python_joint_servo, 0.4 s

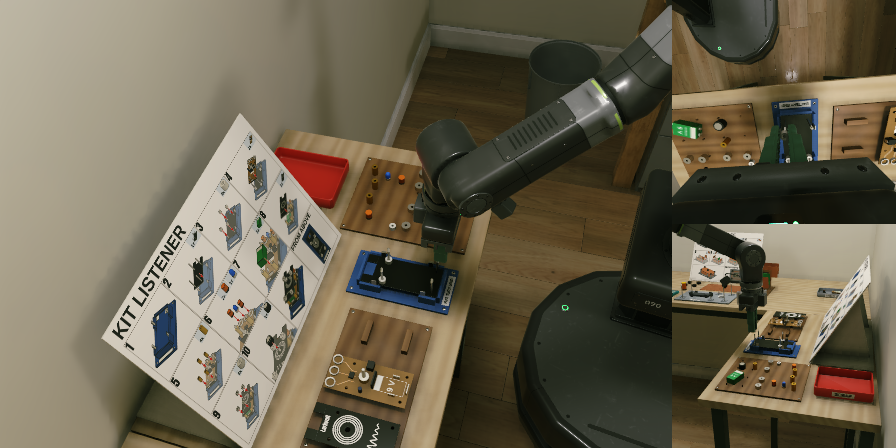R joints 51 33 84 0 63 33, 322 -421 78, 0 0 -100, 99 11 0, 11. Torso joints 369. Camera 978 -239 995, -55 -31 -78, -41 91 -8
arm.servo_j([0.882, 0.578, 1.465, -0.002, 1.102, 0.582])
arm.gripper.move(0.011)
torso.move(0.369)

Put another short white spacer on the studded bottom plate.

arm.servo_j([0.880, 0.583, 1.468, -0.001, 1.089, 0.583])
arm.gripper.move(0.000)
